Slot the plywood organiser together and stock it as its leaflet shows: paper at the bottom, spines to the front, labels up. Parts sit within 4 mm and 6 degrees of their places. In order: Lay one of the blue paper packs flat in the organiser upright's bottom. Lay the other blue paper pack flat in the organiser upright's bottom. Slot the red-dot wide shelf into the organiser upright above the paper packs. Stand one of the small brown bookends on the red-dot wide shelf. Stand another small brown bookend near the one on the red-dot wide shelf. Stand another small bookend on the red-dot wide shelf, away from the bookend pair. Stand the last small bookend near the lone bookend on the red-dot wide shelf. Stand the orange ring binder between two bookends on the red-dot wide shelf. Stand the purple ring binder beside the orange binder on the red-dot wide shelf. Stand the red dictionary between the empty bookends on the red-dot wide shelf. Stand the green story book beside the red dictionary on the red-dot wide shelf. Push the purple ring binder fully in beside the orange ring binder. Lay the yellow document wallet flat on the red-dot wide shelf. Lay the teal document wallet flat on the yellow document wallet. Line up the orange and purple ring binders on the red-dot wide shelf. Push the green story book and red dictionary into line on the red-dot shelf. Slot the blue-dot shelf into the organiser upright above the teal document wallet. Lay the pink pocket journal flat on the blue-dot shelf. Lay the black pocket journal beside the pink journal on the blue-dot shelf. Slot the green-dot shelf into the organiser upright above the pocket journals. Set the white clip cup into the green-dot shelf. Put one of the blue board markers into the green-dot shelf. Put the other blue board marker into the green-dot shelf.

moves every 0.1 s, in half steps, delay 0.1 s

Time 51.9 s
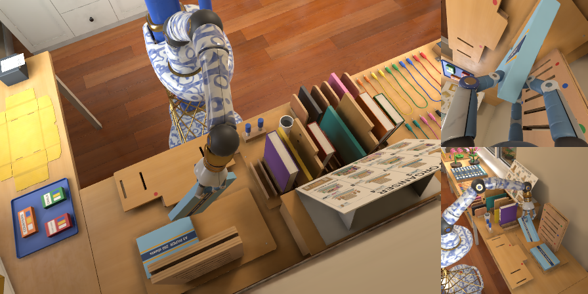C565 R468715310469594485545501411016t500473647i506509641m494509641e478646401

R479534467499516502500
R490516483t500527486i499484495m504482491
hold
hold
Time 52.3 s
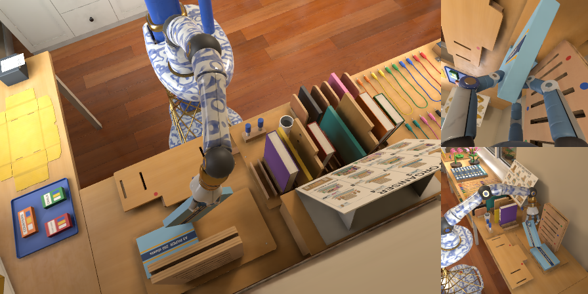C565 R465722304467594489537502407016t500473647i506509641m494509641e476656392

hold
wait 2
Ri500484496m503481492
R499494502
R499492502
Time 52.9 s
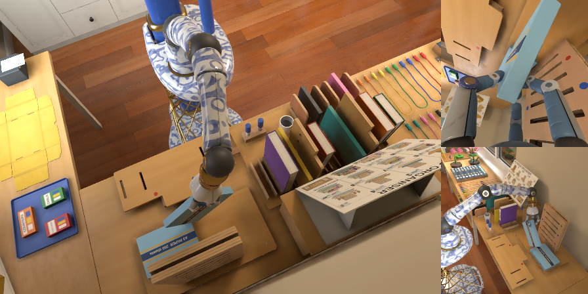C565 R465721304467594488537501407016t500473647i506509641m494509641e476656392

hold
hold
hold
R500510500499502502500
R500522500t500528486i501484496
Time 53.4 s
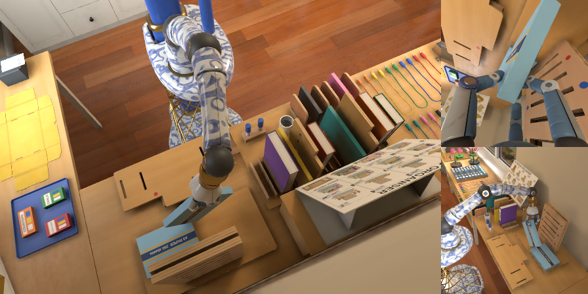C565 R465721304467594488537501407016t500473647i506508641m494509641e475656392

R502528501
R509526504499502502500
R530522512498502504500e529510508
R548518520498500506500e541506517
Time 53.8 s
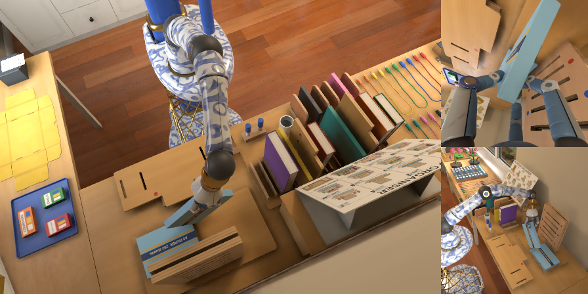C565 R465727304466593488536501407016t500473647i506508641m494509641e477658392

R558518527497500507500e543504520
R556522528497500507500i502484496m502482493e542506518
R555530525500500506500
R553536524500500506500
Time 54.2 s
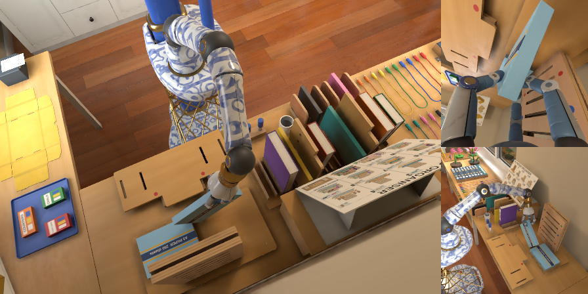C565 R476732308462592486535501406016t500473647i506508641m494509641e486659396

R549542523498500506500
R546544519498500506500
R542544518498500506500
R539540516498500506500i499484495m500482495
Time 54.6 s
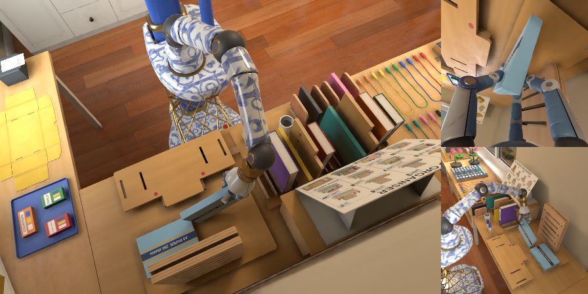C565 R487740313458589485535501406017t500472647i508508642m494509640e493663399

R529534514
R522528509501500503500
R515520506499500502500i497484493
R509514504
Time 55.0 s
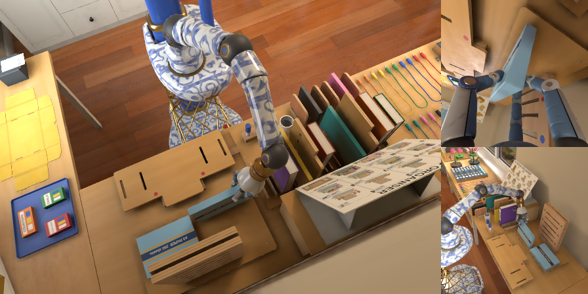C565 R494747316455588483535501406017t500472647i509508642m494508640e498668401

R503506503500500500500m499483496
hold
hold
hold
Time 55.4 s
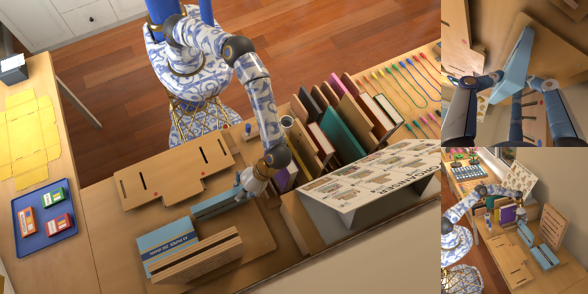C565 R495749317453587483535500406017t500472647i509508642m494508640e499670401

hold
R500500500t500515494i496494497m500493499
Rt500499500i500499500m501500500
Ri501500500m499500500
Rt500498500i502500500m498500500
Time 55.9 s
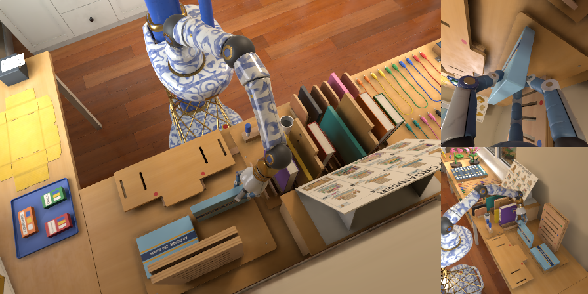C565 R495749317454587483535500406019t500471647i509509643m495509641e499670401

Rt500499500i502501500m497501500
Rt500498500i503501500m496501501
Rt500493499i515506502m484506503
Rt500494500i516506503m480506505
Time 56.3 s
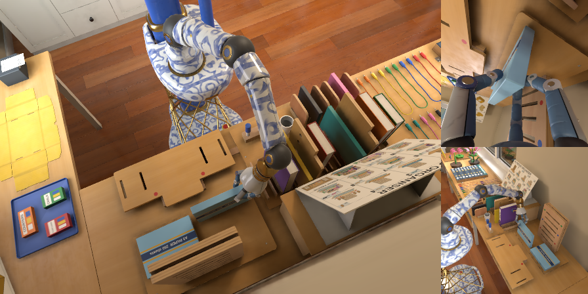C565 R495749317454587483535501406025t500468647i512510643m491511641e499670401

Rt500498500m484505504
Rt500502500i507503502
R494498498502500494500t500503500m496501501
R485498494503498488500i502501501
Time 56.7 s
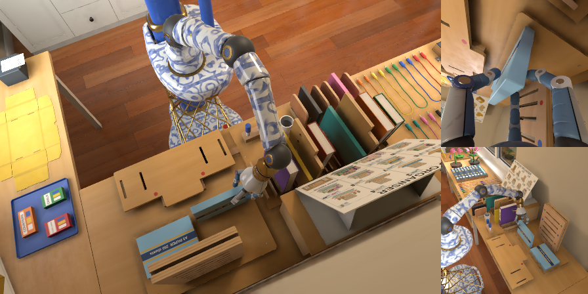C565 R495749317454587483535501406048t500465647i527516646m474516646e499670401

R474496489506498481500m498500501
R472494490507498477500t500501500i501500500
R468494489506498474500
R468494489506496474500
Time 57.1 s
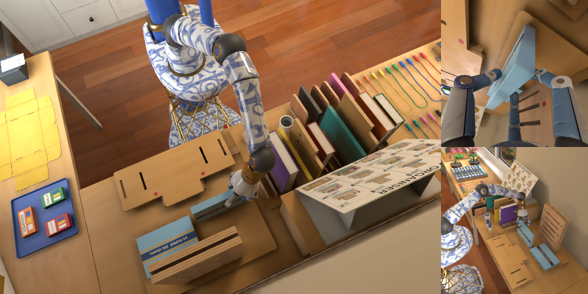C565 R490749315467593487537500407050t500467647i528517647m471516647e493664398

R469494487508496475500
R469494487508496475500
R469494487506496474500
R466494488506498474500
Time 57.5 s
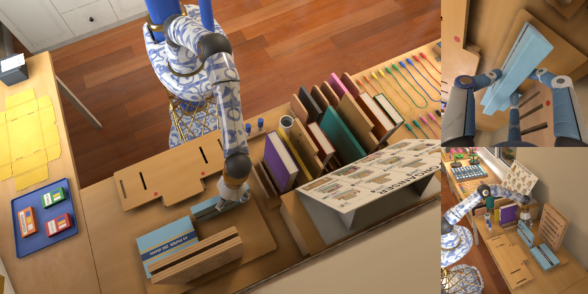C565 R484748312485598491539498408050t500467647i528516646m471516647e483659394

R470494488507498477500
R476498490506498481500
R485500494503498488500
hold
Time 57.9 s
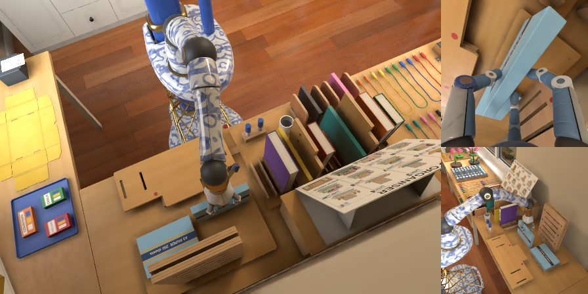C565 R479748310500600495540496408050t500467647i528516646m471516647e472657390

R497498501501500498500
hold
Rt500505500i496498500m504498500
Rt500506498i493496498m508496498
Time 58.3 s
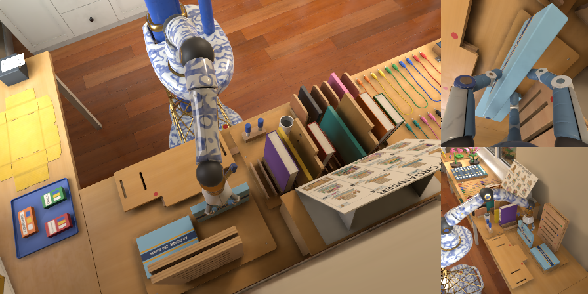C565 R478747310501600496540496408049t500467647i528516646m471516647e471657389

Rt500502500i499499500m502499500
R500500500t500503499i497498499m503498499
Rt500509498i491494497m509494497
Rt500517494i480488491m520489491
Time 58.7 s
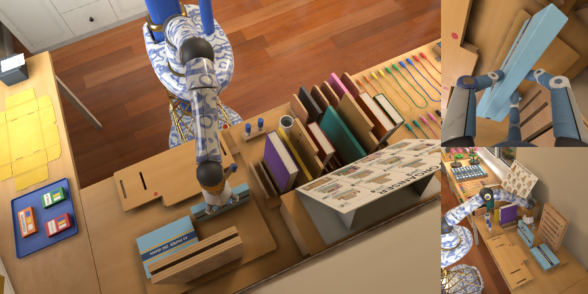C565 R478747310501600496540496408039t500472646i524514646m476514646e471657389

Rt500522490i475485485m526485485
Ri480487488m520487488
Rt500525489i485486490m515486490
Ri490487493m509486493
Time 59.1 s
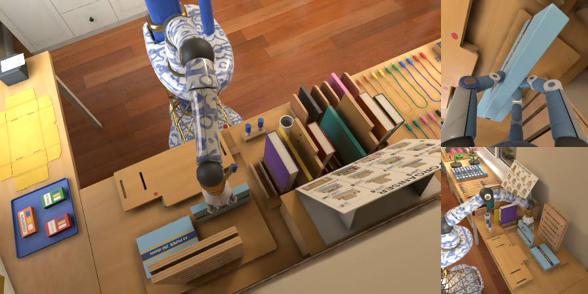C565 R478748310501600496540496408018t500474646i508511640m493511640e471657389

Rt500525488i491486493
Rt500524488m508485492
hold
Ri492484492
Rt500524489i488487491m512487491
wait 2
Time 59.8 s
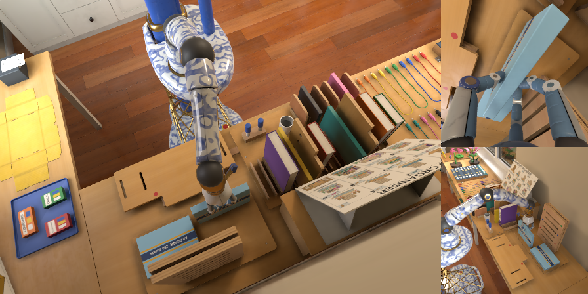C565 R478747310501600496540496408018t500475646i507511641m493511641e471657389

hold
R500500500
hold
R500502500
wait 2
R501494498496500498500
R502488496493500497500i490486491m510486491
R503486493487500495500
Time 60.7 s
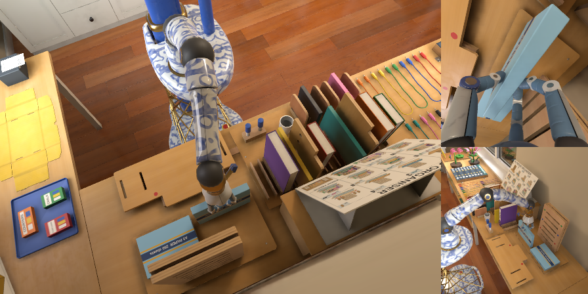C565 R478747310501600495540495408017t500475646i506511641m494511641e471657390

R504488491483500493500
R503494493482500492500
R503494493482500492500
R501494492482500492500
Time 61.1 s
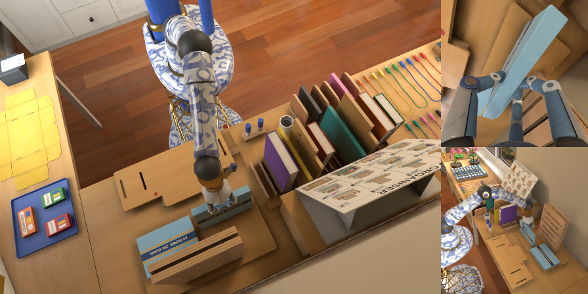C565 R479746308506599485539484410017t500475646i507511641m494511641e470652392

R502494490480500491500
R501492492480500491500
R503492493482500492500
R503494493482500492500
